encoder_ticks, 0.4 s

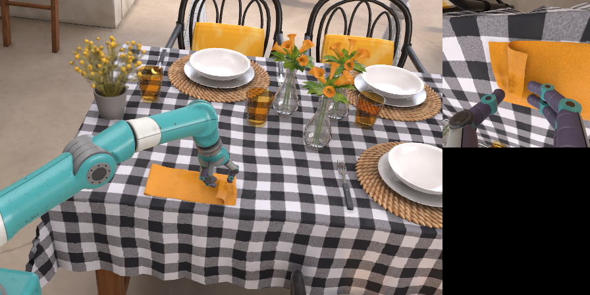R joints 47 64 30 -22 78 -164, 481 -456 797, 23 -25 -94, -4 96 -27, 27, tips 0 -21 122, 10 20 123, -10 20 123. Torso joints 380. Camera -504 -508 1628, 80 5 -59, 12 -99 7
2586,2771,2392,1798,2938,184,27,0,-21,122,10,20,123,-10,20,123,380

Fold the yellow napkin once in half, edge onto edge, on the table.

2570,2694,2426,1769,3012,167,45,0,-30,122,10,30,123,-10,29,123,380
